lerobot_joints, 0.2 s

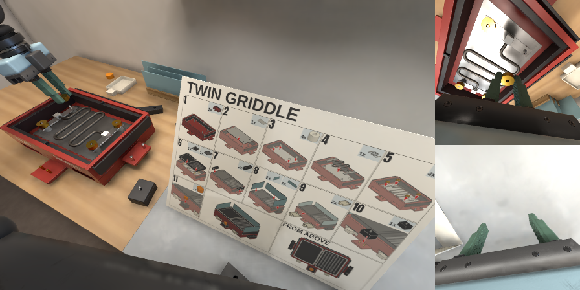R joints 138 106 -92 134 97 -105 -136, 282 -462 114, 1 0 -100, -26 -97 0, 80. L joints 131 64 -96 64 105 -96 -81, 547 529 131, 3 -21 -98, 99 15 0, 23. Torso joints 380. Base. Head 10 50. Camera 199 13 427, 63 11 -77, 17 -98 0
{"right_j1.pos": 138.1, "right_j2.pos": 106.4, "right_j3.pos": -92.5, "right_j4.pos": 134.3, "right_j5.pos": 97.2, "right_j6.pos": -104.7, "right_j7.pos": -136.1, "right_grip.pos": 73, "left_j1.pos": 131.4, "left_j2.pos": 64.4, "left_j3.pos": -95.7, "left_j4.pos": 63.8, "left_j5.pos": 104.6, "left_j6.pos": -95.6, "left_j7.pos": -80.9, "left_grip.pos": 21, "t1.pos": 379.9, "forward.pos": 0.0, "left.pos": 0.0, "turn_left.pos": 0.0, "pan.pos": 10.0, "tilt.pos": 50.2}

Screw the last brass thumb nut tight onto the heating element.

{"right_j1.pos": 138.1, "right_j2.pos": 106.5, "right_j3.pos": -92.4, "right_j4.pos": 134.4, "right_j5.pos": 97.2, "right_j6.pos": -104.7, "right_j7.pos": -136.2, "right_grip.pos": 73, "left_j1.pos": 128.4, "left_j2.pos": 61.1, "left_j3.pos": -95.5, "left_j4.pos": 54.4, "left_j5.pos": 103.7, "left_j6.pos": -92.7, "left_j7.pos": -81.3, "left_grip.pos": 0, "t1.pos": 379.9, "forward.pos": 0.1, "left.pos": -0.1, "turn_left.pos": 0.0, "pan.pos": 10.0, "tilt.pos": 50.2}
